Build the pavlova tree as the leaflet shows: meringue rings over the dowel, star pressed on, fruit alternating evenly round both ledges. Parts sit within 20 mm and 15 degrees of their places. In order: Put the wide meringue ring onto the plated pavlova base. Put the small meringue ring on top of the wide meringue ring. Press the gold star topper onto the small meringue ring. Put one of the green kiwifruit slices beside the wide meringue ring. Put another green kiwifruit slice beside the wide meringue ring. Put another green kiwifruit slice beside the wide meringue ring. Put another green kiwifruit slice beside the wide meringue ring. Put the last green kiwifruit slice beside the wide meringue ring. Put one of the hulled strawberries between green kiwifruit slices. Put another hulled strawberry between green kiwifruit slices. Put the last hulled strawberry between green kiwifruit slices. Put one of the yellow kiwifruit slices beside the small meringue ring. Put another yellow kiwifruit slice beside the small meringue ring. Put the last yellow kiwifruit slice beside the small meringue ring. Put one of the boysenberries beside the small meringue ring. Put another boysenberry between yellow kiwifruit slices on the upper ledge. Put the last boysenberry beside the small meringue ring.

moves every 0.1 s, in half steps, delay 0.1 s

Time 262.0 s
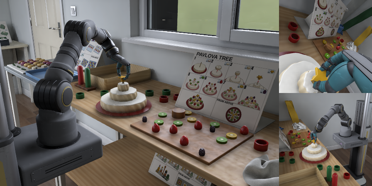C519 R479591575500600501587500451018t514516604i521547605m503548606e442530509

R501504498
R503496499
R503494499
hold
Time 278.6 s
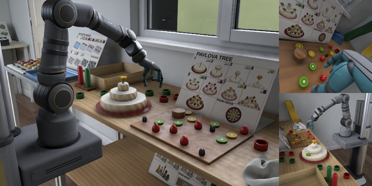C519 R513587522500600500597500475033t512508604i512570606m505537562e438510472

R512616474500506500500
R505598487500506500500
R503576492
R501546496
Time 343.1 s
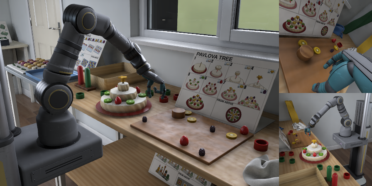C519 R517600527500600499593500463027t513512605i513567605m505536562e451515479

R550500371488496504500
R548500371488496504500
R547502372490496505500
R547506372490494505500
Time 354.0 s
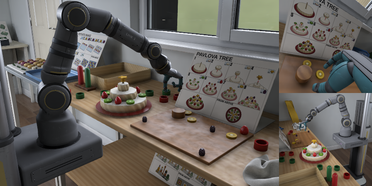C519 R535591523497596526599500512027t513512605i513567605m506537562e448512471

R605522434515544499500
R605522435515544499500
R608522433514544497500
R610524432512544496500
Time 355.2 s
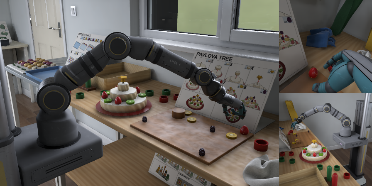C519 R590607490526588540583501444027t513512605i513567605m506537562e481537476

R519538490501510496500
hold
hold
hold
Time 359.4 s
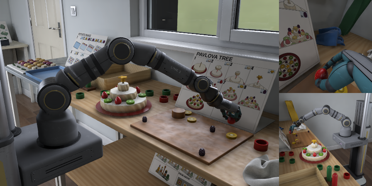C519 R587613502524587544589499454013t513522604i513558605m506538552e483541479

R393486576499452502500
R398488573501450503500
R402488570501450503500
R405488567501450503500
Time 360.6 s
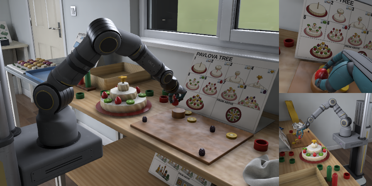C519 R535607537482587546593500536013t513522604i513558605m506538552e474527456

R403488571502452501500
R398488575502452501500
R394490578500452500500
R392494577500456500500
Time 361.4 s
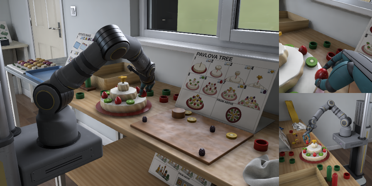C519 R501606561462587532564500577013t513522604i513558605m506538552e479532458

R482536515t501505499i500494499
R494526504500498500500t500502500i500498500
Rt500499500i500501500
Rt500499500
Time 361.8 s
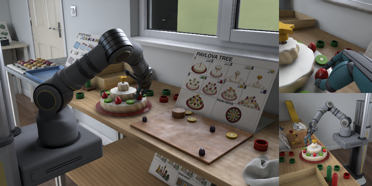C519 R497612564460586530561500580014t513521604i513558605m506538552e481535461

Rt500498500i500502500
R503500499t500498500i500502500
Rt500496500i500504500
Rt500496500i500503500m500500502
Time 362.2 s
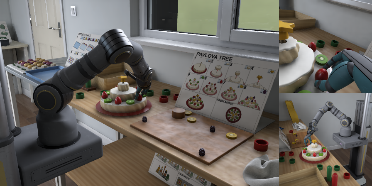C519 R497612564460587530560500580018t513519604i513561605m506538552e482535462

Rt500496500m500499505
Ri500501500
Ri500501500m500500505
Rm500500505
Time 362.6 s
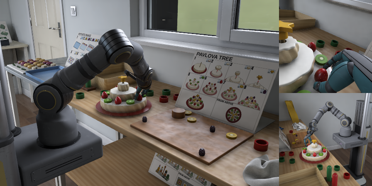C519 R497612564460587530561500580022t512515604i513563605m506537557e482535461

Ri500501500
Rt500499500m500499503
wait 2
R503474497
R512452492499502497500
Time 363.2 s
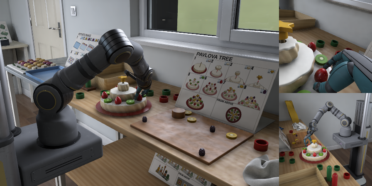C519 R497612564460587530561500580023t512514604i513564605m506536562e482535461

R540456468494514493500
R568480444489526490500t500497500i500503500
R585502431486534486500t500494500i500506500
R588510430485538484500
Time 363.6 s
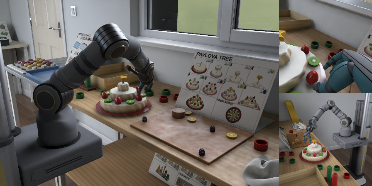C519 R503606559465589530566500575024t512514604i513565605m506536562e477530459

R582510434482540485500
R576510439480542484500
R573508442478542485500
R572506444478540485500
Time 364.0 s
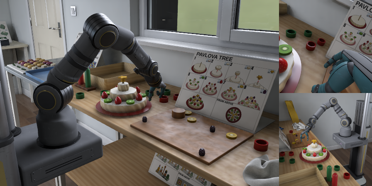C519 R518608548479594528581501558032t512509604i513570605m506536562e469523464

R574504444477540487500
R575506442477540487500
R577506441476542489500e485506558
R580508440476542491500
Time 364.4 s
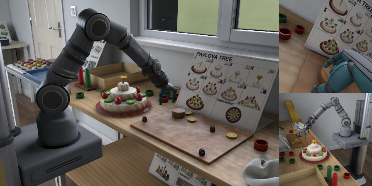C519 R530610538492598519593501538032t512508604i513570605m506536562e463519475

R583510437477540494500
R583510437477536494500
R574510444481530495500
R559510456486522497500
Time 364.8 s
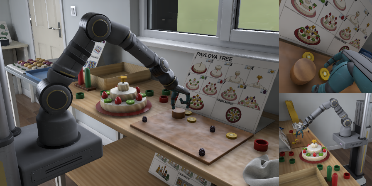C519 R544611527499600507599500515032t512508604i513570605m506536562e464522482

R535506475492512499500
R518504487
R506500496498502499500
hold
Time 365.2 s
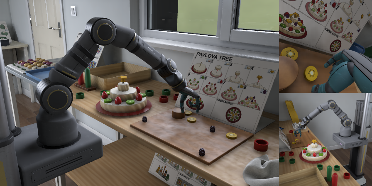C519 R552613521500600500600500505032t512508604i513570605m506536562e467525484

hold
R504514506
R508528512
R512542515
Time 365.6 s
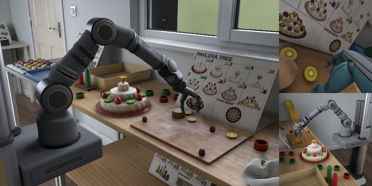C519 R552613521500600500600500505032t512508604i513570605m506536562e467526485

R512546515
R508542512
R506534507
R503522503
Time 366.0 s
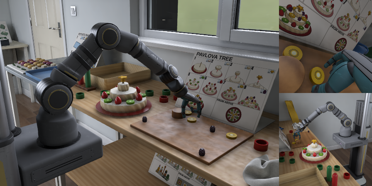C519 R554621523500600500600500505032t512508604i513570605m506536562e470530488

R502510501
hold
Rt501504500i500497500
Rt501510500i500491500
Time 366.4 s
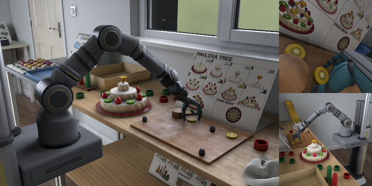C519 R555623524500600500600500505032t512508604i513570605m506536562e471532489

Rt500506500i500493500
Rt500505500m500500499
Rt500506499i500494499m500500497
Rt501507499i501494499
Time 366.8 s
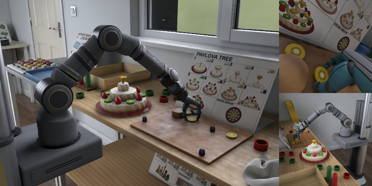C519 R555623524500600500600500505023t513515604i513564605m506536561e471532489

Ri501494499m500500497
Rt500507499i501494499m500500497
hold
Rm500500497
hold
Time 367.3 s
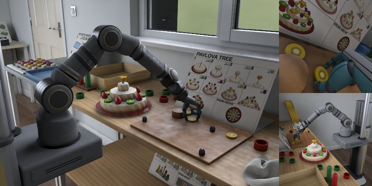C519 R555623524500600500600500505020t513517604i513563605m506536557e471532489

hold
R497476501500498500500
R492452505500494500500i500494500m500501499
R470428523500486500500
R444420541500478500500
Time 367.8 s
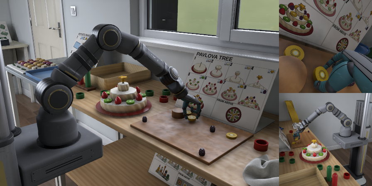C519 R554620524500600500600500506019t513518604i513562605m506537555e470530488

R420426560500470500500t501506499i501493499
R404438569499464502500
R396450574499460502500
R392458577499458502500
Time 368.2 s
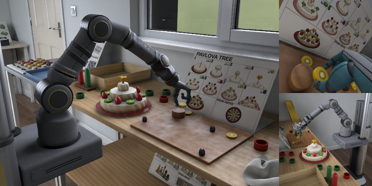C519 R542608533501600500598499521019t513518604i513561605m506537554e462522484

R390464579500456500500
R389466581500454500500
R389466581499454502500
R391466581499456502500
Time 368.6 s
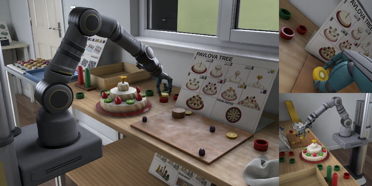C519 R524601546501600500589499546018t513518604i513561605m506537554e454517482

R392470579499458502500
R392476579500458500500
R395486576502462501500
R403500571502468501500
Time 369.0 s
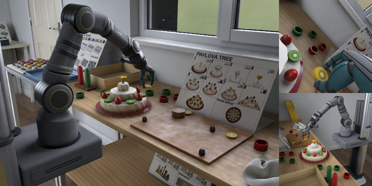C519 R505596560501600500574500567018t513518604i513561605m506537554e449515481

R427524554501476503500
R450542537499482502500e513512524
R474550518e516514521
R488544508i500496499
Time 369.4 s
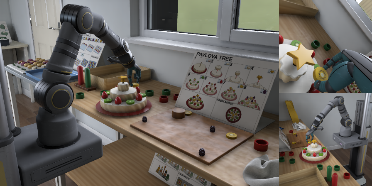C519 R491598570500600500562500578018t513518604i513561605m506537554e449516484

R497528503t500502500i500499500
Rt500499500i500501500
Rt500498500i500501500
Rt500498500i500502500
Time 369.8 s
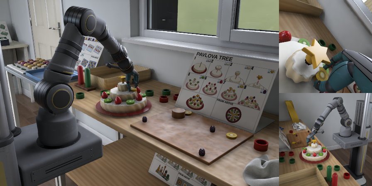C519 R489604572500600500561500579019t513518604i513562605m506537554e450517487

Rt500497500i500502500
Rt500495500i500505500m500500501
Rm500499504
Rm500499506
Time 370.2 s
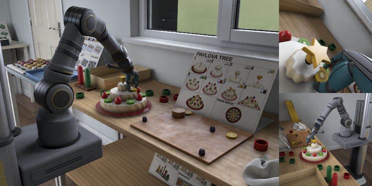C519 R489604572500600500561500579024t513514604i513564605m506537554e450517487

Rm500499506
Ri500501500
hold
Rm500501501
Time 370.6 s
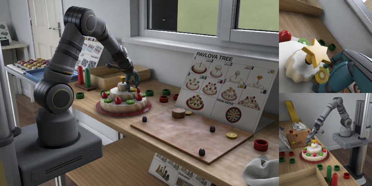C519 R489604572500600500561500579028t513511604i513568605m506536561e450517487

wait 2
R505476498500496500500
R515458493501492498500t500497500i500503500
R550460476499484497500
R584480458498478495500
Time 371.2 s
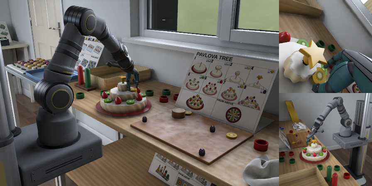C519 R490601571500600500559500581029t513511604i513568605m506537562e450517485

R612500445496470494500
R621512443496464492500
R624516441496460492500
R622518441497458490500
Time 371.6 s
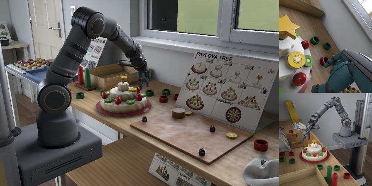C519 R506600564504600498546500589032t513509604i513571605m506537562e460519478

R623518439497458490500
R623520439498458489500
R623522439498460489500
R620526440500462489500
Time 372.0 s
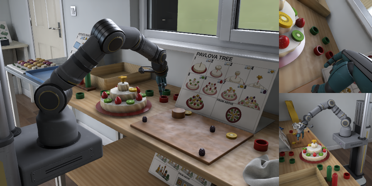C519 R527603554510599497523500597032t513509604i513571605m506537562e477530468

R613530444499466491500
R600534450501472492500
R576536462500478494500
R552536475500486496500
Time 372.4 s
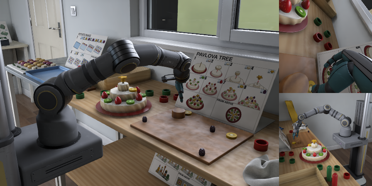C519 R547608544515599500502500600032t513509604i513571605m506537562e488545464

R526526486499492497500
R511514493
hold
hold
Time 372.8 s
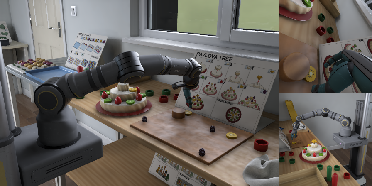C519 R554613540517599501495500600032t513509604i513571605m506537562e491552464

hold
R498512506
R497528509
R493542512
R493548512
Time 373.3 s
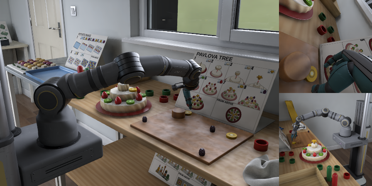C519 R553614541517598501495500600032t513509604i513571605m506537562e491553465

R495544509e507526498
R498536506e506522500
R499520502
hold
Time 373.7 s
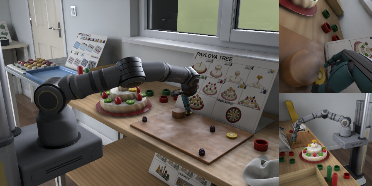C519 R552622543517599501495500600032t513509604i513571605m506537562e492557465

hold
Rt500504500i500497500
R500500500t500510500i500491500
Rt500512500i500488500
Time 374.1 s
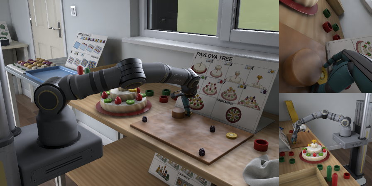C519 R553623543517598501495500600030t513510604i513569605m506537562e492558465

Rt500503500i500497500
Rt501506499i501495499m500500498
Rm500500497
Rt500507499i500494499
Ri500494499m500500497
hold
Ri501494499m500500497
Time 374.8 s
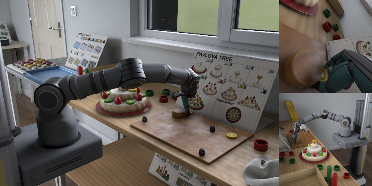C519 R553623543517598501495500600020t513517604i513563605m506537558e492558466

hold
hold
R504474500t501506500m500500498
R508446501500502500500
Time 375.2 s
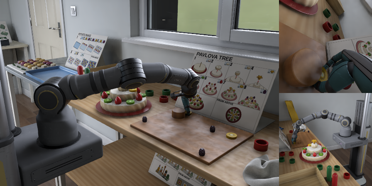C519 R553623543517598501495500600019t512517604i513562605m506537556e492558466

R508410501500506500500
R504384501500508500500t500506499i500493500
R502366501500512500500
R497360501500514500500
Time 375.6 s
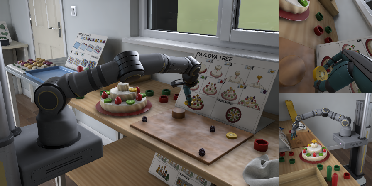C519 R554608543517598500499500600018t513518605i513562605m506537554e491552466

R492358504500516500500
R486360510500518500500
R468366518500518500500
R449376528500518500500
